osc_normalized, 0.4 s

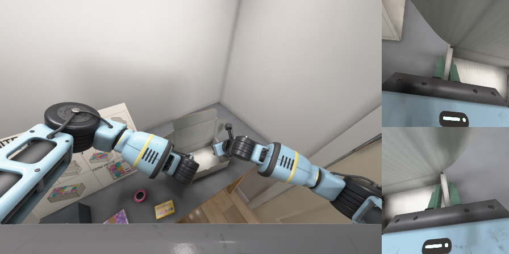R 536 -125 32, 59 26 -76, 38 -92 -2, 19. L 461 66 27, 59 23 -77, 38 -93 1, 9. Base. Head 0 47. Camera 166 0 567, 68 0 -73, 0 -100 0

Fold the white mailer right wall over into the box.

[0.004, -0.008, 0.019, -0.003, 0.000, -0.008, 0.89, 0.000, 0.000, 0.000, 0.000, 0.000, 0.000, 1.00, 0.000, 0.000, 0.000, 0.000, 0.000]
